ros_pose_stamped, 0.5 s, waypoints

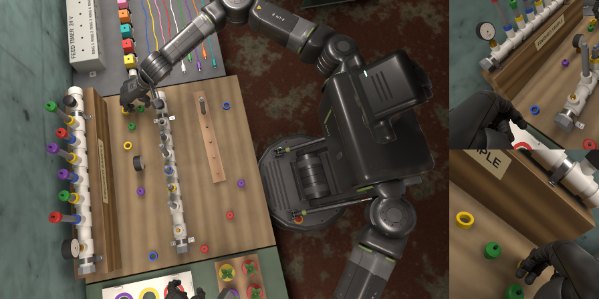R 670 -285 33, 0 0 -100, 100 0 0, 34, tips 15 23 125, 24 71 126, 6 72 126, -10 40 66, -21 39 59. L 575 303 163, -12 -21 -97, -87 50 0, 26, tips 15 -19 124, 15 -76 125, 6 -44 74, -10 -41 66, -21 -40 59. Base. Camera 464 193 991, -6 -27 -96, -98 19 0
right_pose: {position: {x: 0.6703, y: -0.2854, z: 0.0327}, orientation: {x: -0.709, y: -0.705, z: -0.001, w: 0.001}}
right_gripper: {position: 0.0337}
right_thumb: {thumb_x: 0.0153, thumb_y: 0.0230, thumb_z: 0.1248}
right_index: {index_x: 0.0241, index_y: 0.0713, index_z: 0.1257}
right_middle: {middle_x: 0.0058, middle_y: 0.0719, middle_z: 0.1257}
right_ring: {ring_x: -0.0097, ring_y: 0.0400, ring_z: 0.0659}
right_little: {little_x: -0.0214, little_y: 0.0389, little_z: 0.0592}
left_pose: {position: {x: 0.5751, y: 0.3027, z: 0.1632}, orientation: {x: 0.497, y: -0.859, z: 0.063, w: 0.107}}
left_gripper: {position: 0.0261}
left_thumb: {thumb_x: 0.0150, thumb_y: -0.0185, thumb_z: 0.1242}
left_index: {index_x: 0.0151, index_y: -0.0756, index_z: 0.1253}
left_middle: {middle_x: 0.0060, middle_y: -0.0436, middle_z: 0.0742}
left_ring: {ring_x: -0.0097, ring_y: -0.0405, ring_z: 0.0656}
left_little: {little_x: -0.0214, little_y: -0.0395, little_z: 0.0592}
base: {forward: 0.0000, left: 0.0000, turn_left: 0.000}

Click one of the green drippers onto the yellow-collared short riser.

right_pose: {position: {x: 0.6702, y: -0.2857, z: 0.0233}, orientation: {x: -0.709, y: -0.705, z: -0.001, w: 0.001}}
right_gripper: {position: 0.0054}
right_thumb: {thumb_x: 0.0153, thumb_y: 0.0304, thumb_z: 0.1243}
right_index: {index_x: 0.0241, index_y: 0.0614, index_z: 0.1257}
right_middle: {middle_x: 0.0058, middle_y: 0.0601, middle_z: 0.1253}
right_ring: {ring_x: -0.0098, ring_y: 0.0400, ring_z: 0.0660}
right_little: {little_x: -0.0211, little_y: 0.0390, little_z: 0.0593}
left_pose: {position: {x: 0.5751, y: 0.3027, z: 0.1633}, orientation: {x: 0.497, y: -0.859, z: 0.063, w: 0.107}}
left_gripper: {position: 0.0260}
left_thumb: {thumb_x: 0.0152, thumb_y: -0.0188, thumb_z: 0.1243}
left_index: {index_x: 0.0151, index_y: -0.0755, index_z: 0.1253}
left_middle: {middle_x: 0.0057, middle_y: -0.0439, middle_z: 0.0741}
left_ring: {ring_x: -0.0097, ring_y: -0.0405, ring_z: 0.0657}
left_little: {little_x: -0.0212, little_y: -0.0395, little_z: 0.0587}
base: {forward: 0.0002, left: 0.0000, turn_left: 0.000}
